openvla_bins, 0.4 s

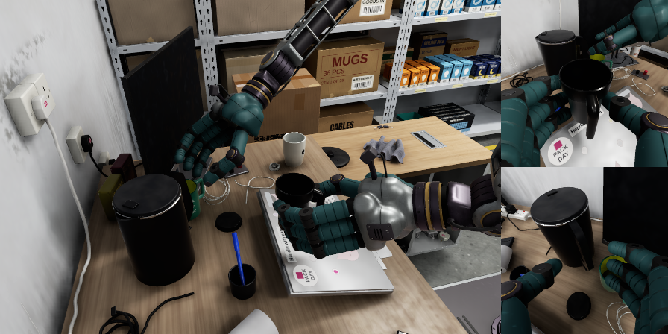R -131 4 902, -59 80 -13, -58 -31 75, 85, tips 0 -58 232, 37 56 234, 0 56 235, -37 55 234. L 100 88 730, -82 8 56, 45 -51 73, 57, tips 0 45 231, 37 -40 234, 0 -41 234, -37 -38 234. Camera 682, -4 -83 -55

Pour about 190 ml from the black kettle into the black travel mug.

120 132 133 110 77 148 108 128 128 128 128 128 128 128 128 128 128 128 128 128 128 128 128 128 128 54 128 128 128 128 128 128 128 128 128 128 128 128
